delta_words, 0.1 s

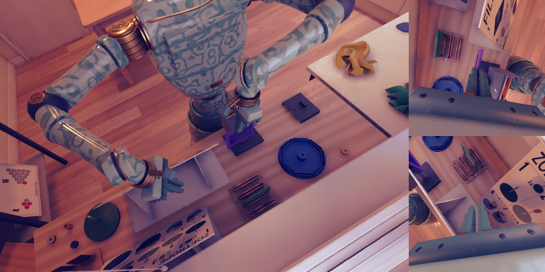R -184 619 200, 42 91 2, 5 0 -100, 8. L 4 614 383, -21 97 -12, -47 1 88, 3. Base. Camera 1609, -15 85 50, 99 17 0

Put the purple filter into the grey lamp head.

R right 0 tipaway 0 open 1 L left 3 up 34 away 39 tipaway 1 close 2 B500500500
